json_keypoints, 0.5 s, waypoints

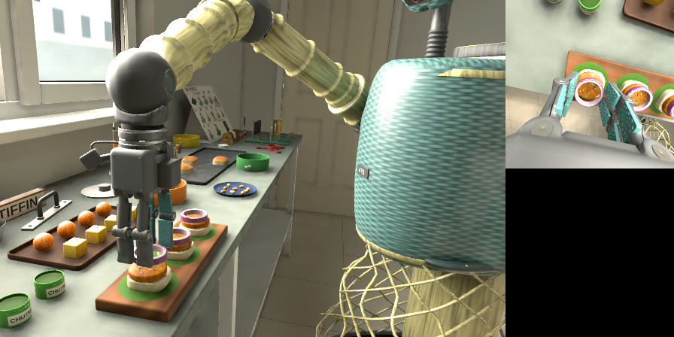R 701 342 85, -1 -1 -100, -40 -91 1, 48. Camera 639 855 331, -17 -95 -24, -99 16 5
{"arm": {"points": [702.1, 342.8, 205.0, 715.0, 373.2, 84.7, 687.6, 311.0, 85.3]}}

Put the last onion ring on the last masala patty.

{"arm": {"points": [703.1, 344.0, 202.9, 715.9, 373.1, 82.8, 689.8, 313.9, 83.1]}}
